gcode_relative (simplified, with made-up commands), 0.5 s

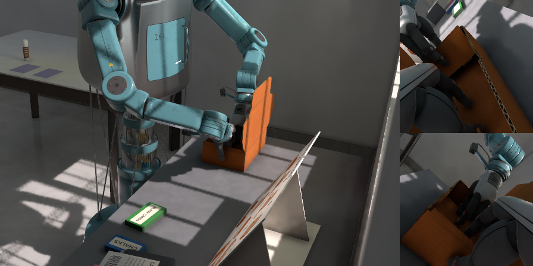R 464 -111 50, -6 29 -96, -20 94 29, 16, tips 15 24 125, 15 67 125, 7 43 69. L 430 11 18, 8 1 -100, -37 93 -2, 18, tips 15 -24 124, 15 -69 125, 6 -44 74. Base. Camera 1202 -1305 763, -52 74 -42, 80 59 5

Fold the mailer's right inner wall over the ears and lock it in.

T1 G91 G1 X0.5 Y-3.8 Z-0.4 A14.6 B3.1 C0.7 S3.7
T1 M100 (index) -0.2 1.1 0.4
T1 M100 (middle) -0.6 -0.1 2.8
T2 G91 G1 X0.0 Y0.0 Z0.0 A0.0 B0.0 C0.0 S15.9
